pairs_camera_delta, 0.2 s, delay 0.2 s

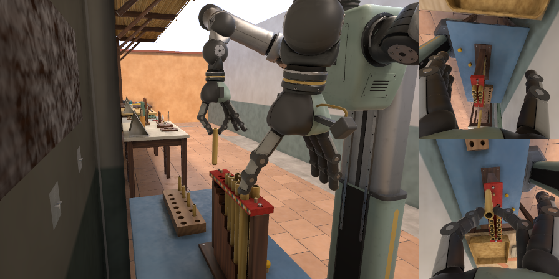R 18 -32 861, 0 98 19, 95 -6 30, 12, tips 0 -16 144, 23 83 143, 0 14 146, -23 89 140. L 127 65 447, -4 93 35, -95 7 -30, 126, tips 0 76 145, 23 -74 147, 0 -74 147, -23 -74 147. Base. Camera 567, 0 -98 -20

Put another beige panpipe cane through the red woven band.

R: position x=+23 y=+19 z=-70 rotation rx=-0.2 ry=+0.0 rz=-0.1 grip=-12 thumb thumb_x=+0 thumb_y=+4 thumb_z=-1 index index_x=+0 index_y=+0 index_z=+0 middle middle_x=+0 middle_y=-7 middle_z=-2 ring ring_x=+0 ring_y=+2 ring_z=-1 | L: position x=+0 y=+0 z=+0 | base forward=+0 left=+0 turn_left=+0.0
